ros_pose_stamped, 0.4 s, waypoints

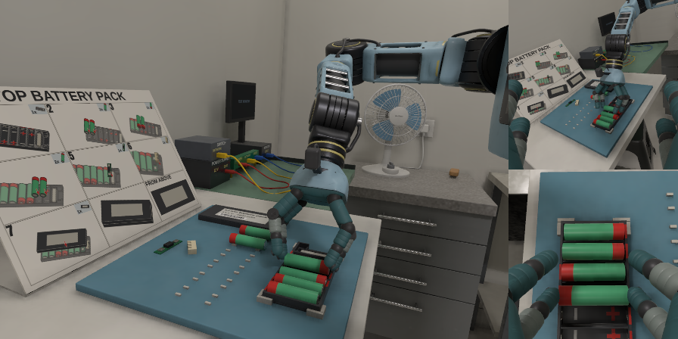R 419 32 56, 18 52 -84, 95 -32 0, 57, tips 19 -36 131, 19 37 131, -19 38 131, -19 -38 131. L 312 329 289, 35 -94 -7, -91 -32 -26, 112, tips 19 66 131, 19 -66 131, -19 -66 131, -19 66 131. Base. Camera 474 488 276, 5 -97 -22, -100 -6 4
right_pose: {position: {x: 0.4189, y: 0.0316, z: 0.0562}, orientation: {x: -0.779, y: -0.557, z: -0.233, w: 0.167}}
right_gripper: {position: 0.0568}
right_thumb: {thumb_x: 0.0186, thumb_y: -0.0363, thumb_z: 0.1313}
right_index: {index_x: 0.0186, index_y: 0.0367, index_z: 0.1310}
right_middle: {middle_x: -0.0186, middle_y: 0.0381, middle_z: 0.1311}
right_ring: {ring_x: -0.0186, ring_y: -0.0377, ring_z: 0.1310}
left_pose: {position: {x: 0.3117, y: 0.3290, z: 0.2890}, orientation: {x: 0.539, y: -0.494, z: 0.607, w: 0.312}}
left_gripper: {position: 0.1117}
left_thumb: {thumb_x: 0.0186, thumb_y: 0.0661, thumb_z: 0.1310}
left_index: {index_x: 0.0186, index_y: -0.0662, index_z: 0.1310}
left_middle: {middle_x: -0.0186, middle_y: -0.0662, middle_z: 0.1310}
left_ring: {ring_x: -0.0186, ring_y: 0.0662, ring_z: 0.1310}
base: {forward: 0.0000, left: 0.0000, turn_left: 0.000}

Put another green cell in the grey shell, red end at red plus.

right_pose: {position: {x: 0.4201, y: 0.0316, z: 0.0448}, orientation: {x: -0.779, y: -0.558, z: -0.233, w: 0.166}}
right_gripper: {position: 0.0777}
right_thumb: {thumb_x: 0.0186, thumb_y: -0.0473, thumb_z: 0.1313}
right_index: {index_x: 0.0186, index_y: 0.0467, index_z: 0.1310}
right_middle: {middle_x: -0.0186, middle_y: 0.0333, middle_z: 0.1312}
right_ring: {ring_x: -0.0186, ring_y: -0.0340, ring_z: 0.1311}
left_pose: {position: {x: 0.3118, y: 0.3291, z: 0.2889}, orientation: {x: 0.539, y: -0.494, z: 0.607, w: 0.312}}
